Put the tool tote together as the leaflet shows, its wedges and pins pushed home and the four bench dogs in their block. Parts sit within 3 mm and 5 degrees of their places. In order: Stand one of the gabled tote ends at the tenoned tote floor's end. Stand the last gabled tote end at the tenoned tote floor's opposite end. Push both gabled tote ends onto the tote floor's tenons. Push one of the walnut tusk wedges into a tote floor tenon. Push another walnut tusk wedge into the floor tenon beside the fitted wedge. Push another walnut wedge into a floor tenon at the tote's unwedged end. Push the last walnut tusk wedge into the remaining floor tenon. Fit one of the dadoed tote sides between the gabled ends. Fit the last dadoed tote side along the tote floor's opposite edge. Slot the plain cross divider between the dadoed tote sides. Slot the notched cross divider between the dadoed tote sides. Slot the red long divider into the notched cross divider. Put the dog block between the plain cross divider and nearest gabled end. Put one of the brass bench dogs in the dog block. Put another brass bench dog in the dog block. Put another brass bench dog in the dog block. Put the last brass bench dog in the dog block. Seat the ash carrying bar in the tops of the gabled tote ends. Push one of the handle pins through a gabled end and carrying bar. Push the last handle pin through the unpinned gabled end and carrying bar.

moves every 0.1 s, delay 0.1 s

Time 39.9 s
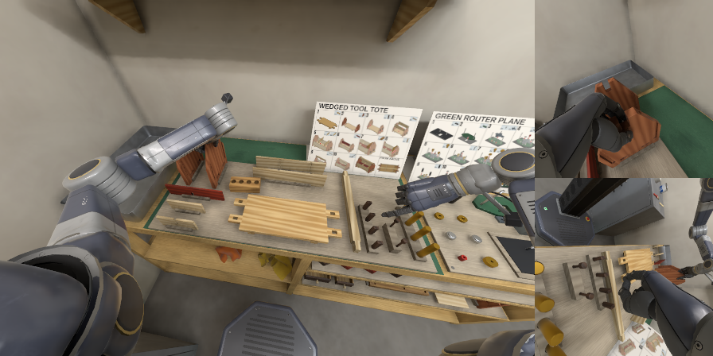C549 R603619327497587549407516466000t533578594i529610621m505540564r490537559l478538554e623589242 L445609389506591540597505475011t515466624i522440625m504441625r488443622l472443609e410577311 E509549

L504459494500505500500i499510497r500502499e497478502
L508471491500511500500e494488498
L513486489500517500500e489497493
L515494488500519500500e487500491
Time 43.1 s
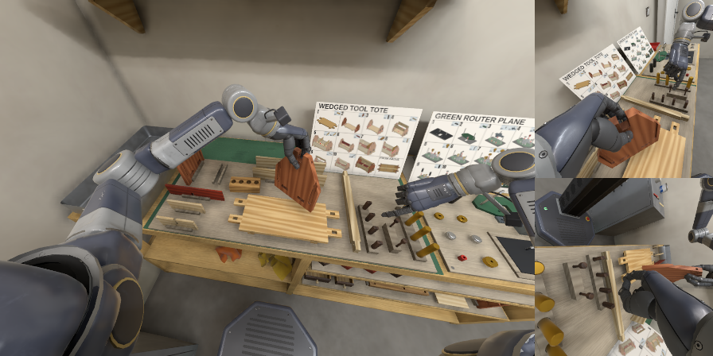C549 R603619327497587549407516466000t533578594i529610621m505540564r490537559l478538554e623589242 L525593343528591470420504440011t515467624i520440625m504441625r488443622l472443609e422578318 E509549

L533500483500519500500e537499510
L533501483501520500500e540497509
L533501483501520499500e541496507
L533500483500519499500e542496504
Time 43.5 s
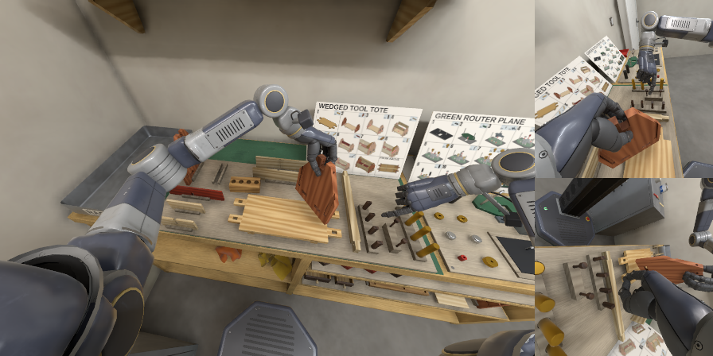C549 R603619327497587549407516466000t533578594i529610621m505540564r490537559l478538554e623589242 L540594336517591464406504466011t515467624i520440625m504441625r488443622l472443609e438577322 E509549

L533500483500519500500e547493502
L532500483500520500500e548491499
L532501484500520499500e549491495
L531502484501519499500e551489492
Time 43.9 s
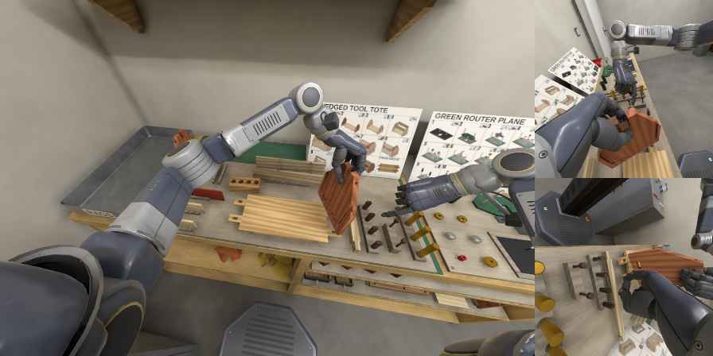C549 R603619327497587549407516466000t533578594i529610621m505540564r490537559l478538554e623589242 L555594329506591460400505496011t515467624i520440625m504441625r488443622l472443609e458574323 E509549

L529504484501518500500e551489487
L520515488500513500500e538496488
L510526492500508500500
L501529497
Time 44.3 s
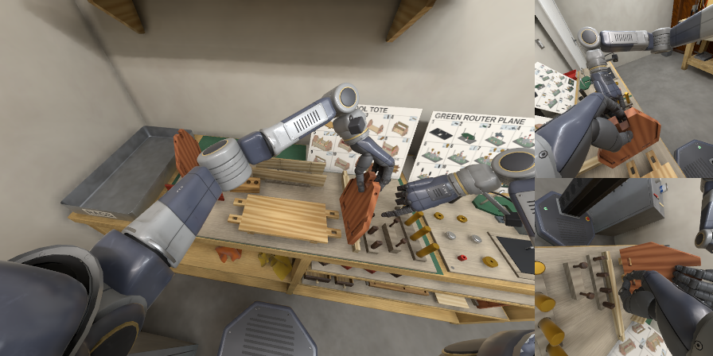C549 R602619327497587549407516466000t533578594i529610621m505540564r490537559l478538554e622589242 L567598323495591459403505522011t515467624i520440625m504441625r488443622l472443609e477571319 E509549

L497523499
L497512500
hold
hold
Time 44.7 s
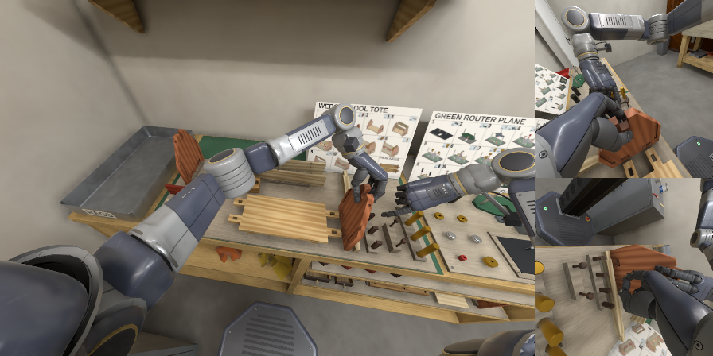C549 R602619327497587549407516466000t533578594i529610621m505540564r490537559l478538554e623589242 L568608323494591460403505525011t515467624i520440625m504441625r488443622l472443609e479576317 E509549

hold
hold
L498499499
L497499499
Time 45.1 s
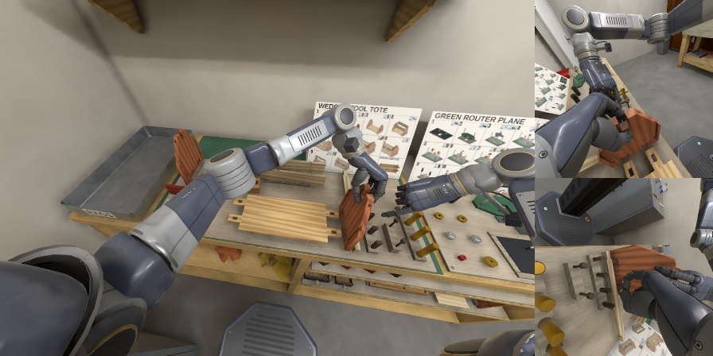C549 R602619327497587549407516466000t533578594i529610621m505540564r490537559l478538554e623589242 L568608323494591460403505525011t515467624i520440625m504441625r488443622l472443609e479576317 E509549

hold
hold
hold
L496502499500501500500
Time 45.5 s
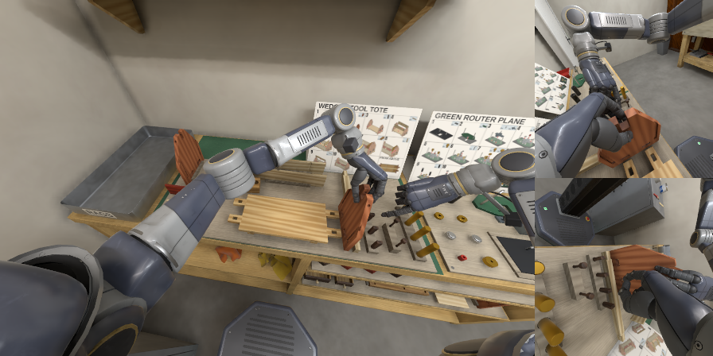C549 R602619327497587549407516466000t533578594i529610621m505540564r490537559l478538554e623589242 L568609323494591460403505525011t515467624i520440625m504441625r488443622l472443609e478576317 E509549

L493505499499501500500
L494505500i500511496m500503499r500501500
L496503499
L498502499
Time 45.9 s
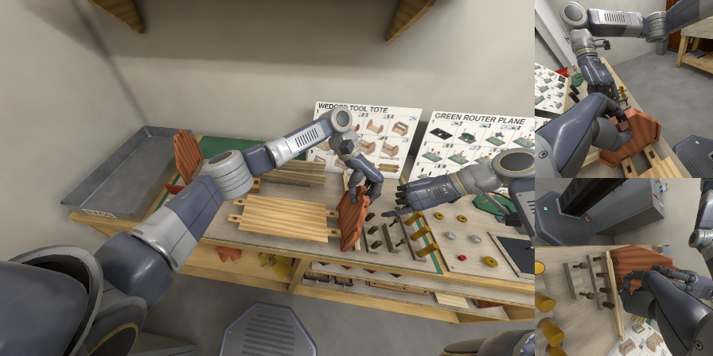C549 R602619327497587549407516466000t533578594i529610621m505540564r490537559l478538554e623589242 L566611323494591459403505525011t515467624i520440625m504441625r487443622l472443609e477577318 E509549

Lr500503499
hold
hold
L498500499t501487496i500508497m501502499r500502499
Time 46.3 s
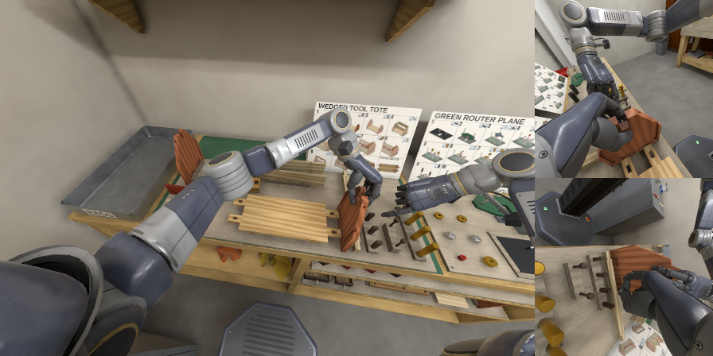C549 R602619327497587549407516466000t533578594i529610621m505540564r490537559l478538554e623589242 L566611323494591459403505526011t515467624i521440625m504441625r487443622l472443609e477578318 E509549

Lt500496499i500503499m500501500r500501500
Lt500501500i500499500m500499500r500499500l500499500
Lt500502500i500498500m499498500r500498500l500497500
Lt500503500i500497500m500496500r500496500l500496500
Lt500504500i500496500m500495500r500495500l500495500
Lt500511500i500488500m500488500r501487500l499486500
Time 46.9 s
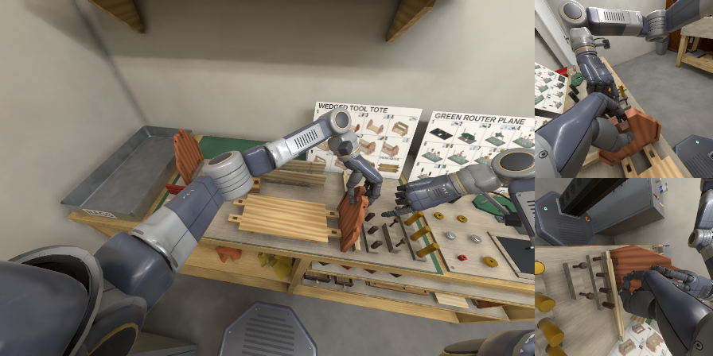C549 R602619327497587549407516466000t533578594i529610621m505540564r490537559l478538554e623589242 L566611323494591459403505525016t515469625i521438625m503439625r487441622l472441609e477578318 E509549

Lt500511500i500489500m500489500l500489501
Lt500508500r500490500l500489500
Lr500495500l501493500
hold
